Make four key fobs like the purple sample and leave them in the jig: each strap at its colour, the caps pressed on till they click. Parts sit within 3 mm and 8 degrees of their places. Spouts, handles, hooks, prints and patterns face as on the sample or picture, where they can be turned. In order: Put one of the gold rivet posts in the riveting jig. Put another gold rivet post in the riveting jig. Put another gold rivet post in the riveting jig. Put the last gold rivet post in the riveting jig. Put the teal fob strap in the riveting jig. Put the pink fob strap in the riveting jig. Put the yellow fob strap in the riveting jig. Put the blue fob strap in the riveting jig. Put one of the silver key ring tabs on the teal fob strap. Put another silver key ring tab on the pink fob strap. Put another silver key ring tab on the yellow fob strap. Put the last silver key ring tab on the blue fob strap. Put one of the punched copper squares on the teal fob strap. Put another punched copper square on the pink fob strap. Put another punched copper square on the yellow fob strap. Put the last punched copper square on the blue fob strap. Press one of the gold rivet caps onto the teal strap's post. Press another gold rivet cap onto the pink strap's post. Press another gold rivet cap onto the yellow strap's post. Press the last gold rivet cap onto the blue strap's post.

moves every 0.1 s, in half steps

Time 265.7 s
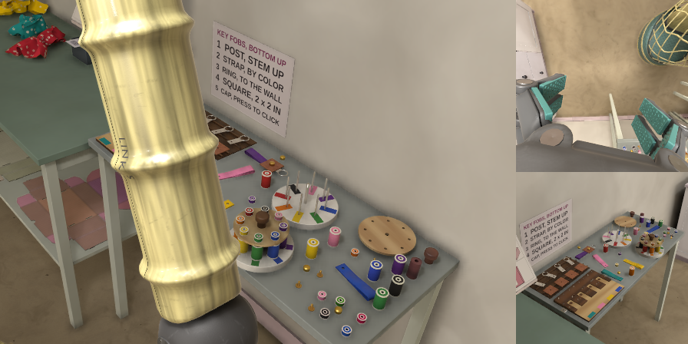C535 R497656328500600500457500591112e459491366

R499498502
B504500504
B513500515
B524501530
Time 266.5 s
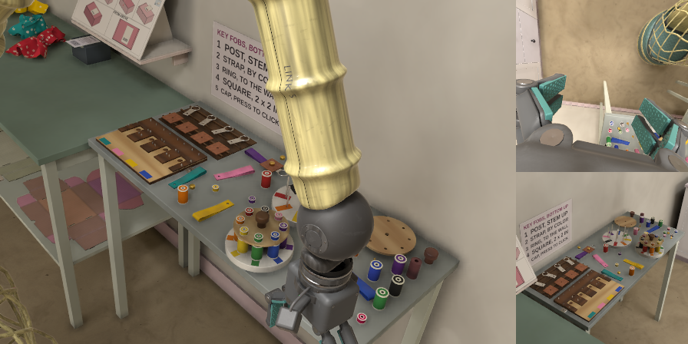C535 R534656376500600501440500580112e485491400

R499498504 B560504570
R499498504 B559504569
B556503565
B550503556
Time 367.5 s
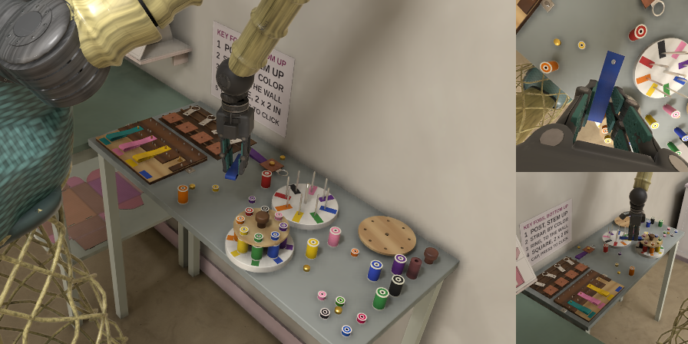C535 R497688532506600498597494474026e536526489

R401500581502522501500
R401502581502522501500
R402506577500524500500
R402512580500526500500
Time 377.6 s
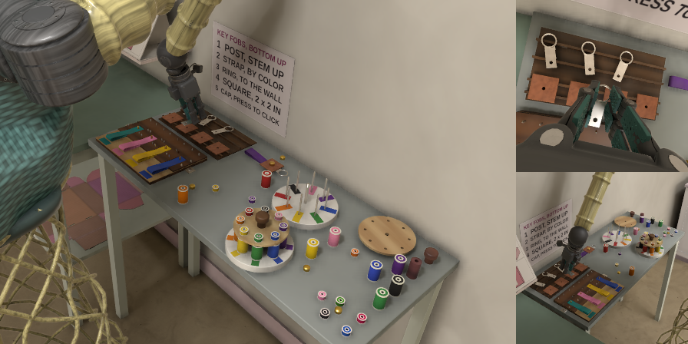C535 R462707623527594521563500422020e491558552

R378504518500492500500
R381508517500492500500
R389512513500492500500e462544525
R406516511502494501500e489560515
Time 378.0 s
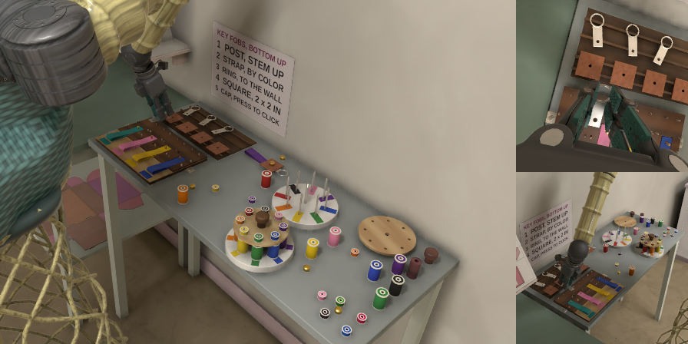C535 R436709626526594523567499426020e479564559

R433522508500496503500e504566508
R464524506e508552503
R483520503500498500500e500530503
R494512501e499514502
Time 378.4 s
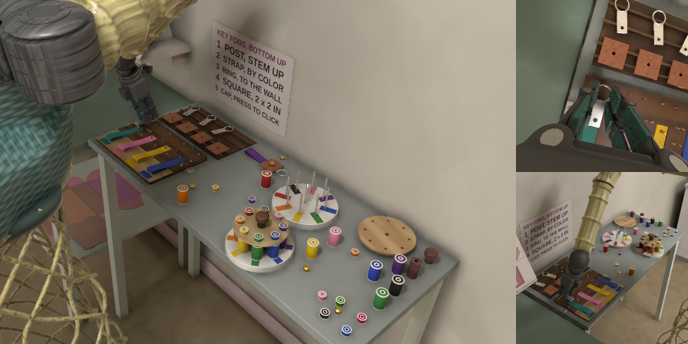C535 R427713628525594523568500427020e479575560

hold
hold
hold
hold
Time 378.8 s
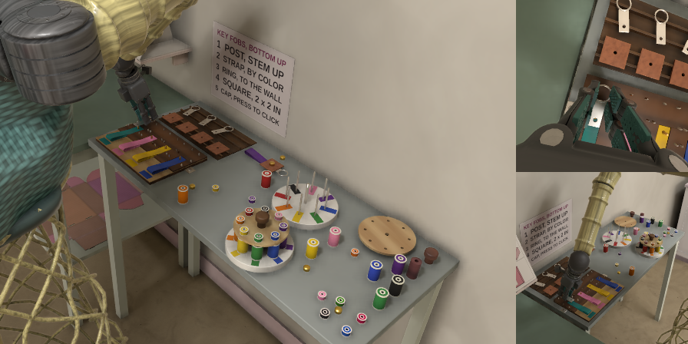C535 R426714628525594523569500427020e479575560

hold
hold
hold
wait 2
R500502500
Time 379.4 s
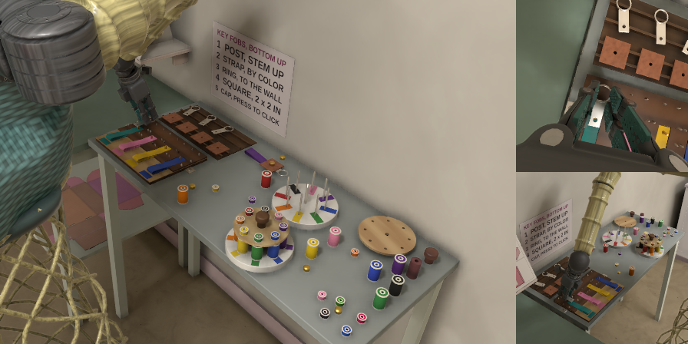C535 R426714628525594523569500427020e479575560

R503504500500498500500
R503506500
R500508500
R500508500
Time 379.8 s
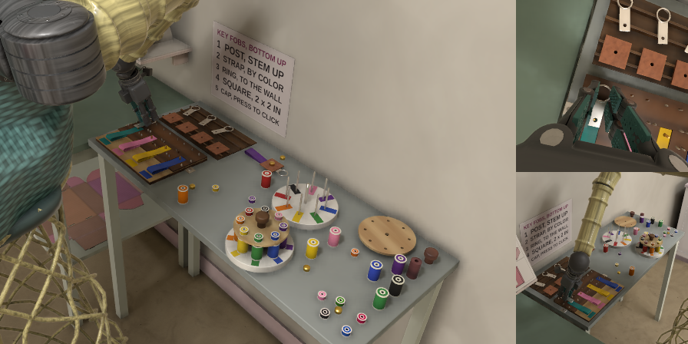C535 R427716628525594523569500428020e479576560

R500508500
R500508500
R498508499
hold
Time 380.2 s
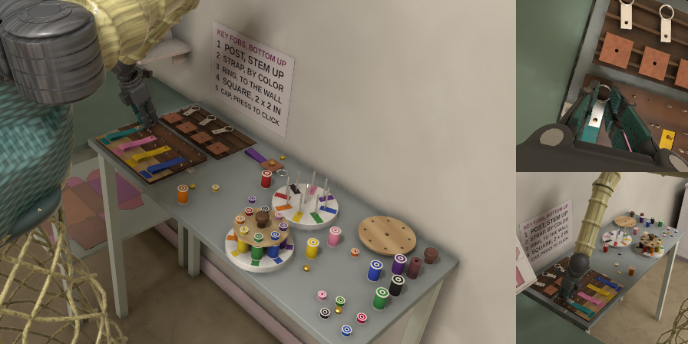C535 R427717628525594524569500428020e479578561

hold
R500500500
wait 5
R500498500500500500504
hold
hold
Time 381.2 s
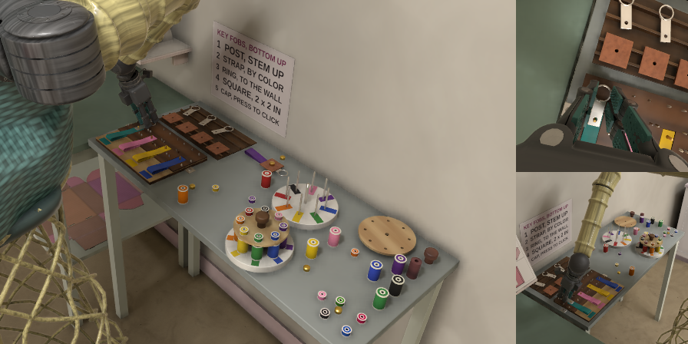C535 R427717628524594524569500428024e479578561

hold
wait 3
R500490500
R502480501500500500503
R509464509500496500500
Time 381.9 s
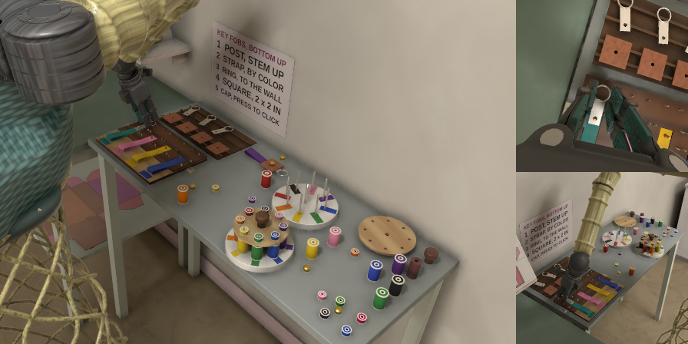C535 R427715628524594524569500428027e479576560

R519454521500490500500
R544456545500486500500
R566468565500484500500
R580482580500484500500
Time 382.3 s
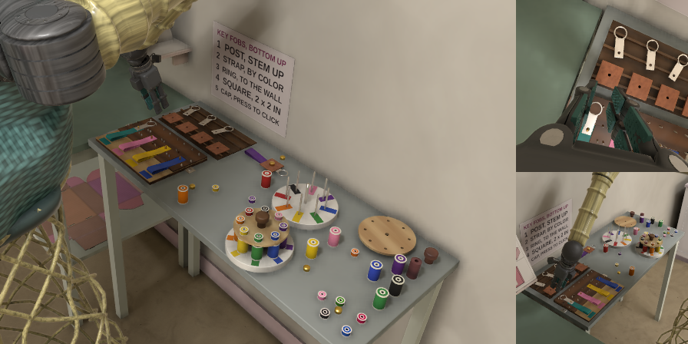C535 R436706637523594526576500435027e485571558

R583494583500484500503
R580502580502484501500
R578504576502484501500
R564512561500486500500
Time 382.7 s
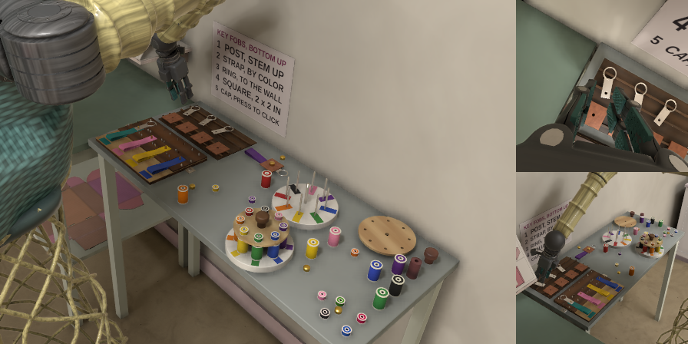C535 R453706654519594528583500444030e491578555

R548516547501488498500
R526520529503492500500
R511518513503496500500
hold
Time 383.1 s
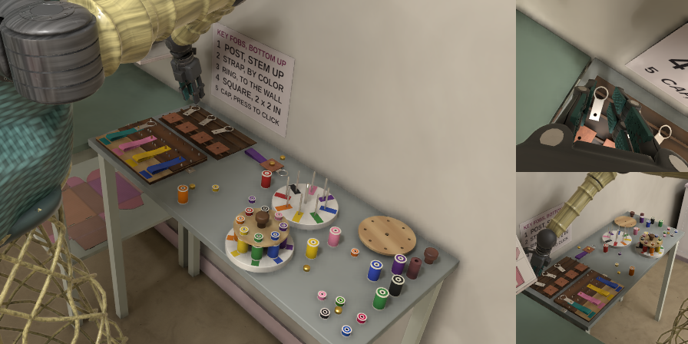C535 R460710661517594529586500449030e492585555

R498502499
hold
hold
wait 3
R497500500
